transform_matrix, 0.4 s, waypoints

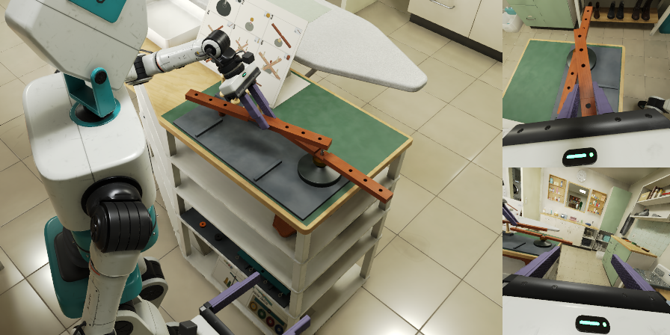R 286 -431 231, 95 30 -7, 31 -94 13, 128. L 522 137 144, 38 -48 -79, -78 -62 0, 31. Base. Camera 42 -877 1143, 27 63 -73, 92 -39 0
right matrix: 0.028 0.311 0.950 0.286 0.141 -0.942 0.304 -0.431 0.990 0.125 -0.070 0.231; gripper: 0.128
left matrix: 0.491 -0.784 0.379 0.522 -0.620 -0.621 -0.480 0.137 0.612 0.000 -0.791 0.144; gripper: 0.031
base: 0.000 0.000 0.000

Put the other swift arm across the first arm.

right matrix: 0.028 0.311 0.950 0.286 0.141 -0.942 0.305 -0.431 0.990 0.125 -0.070 0.231
left matrix: 0.708 -0.434 0.558 0.579 -0.341 -0.901 -0.269 0.097 0.619 0.000 -0.785 0.146; gripper: 0.000
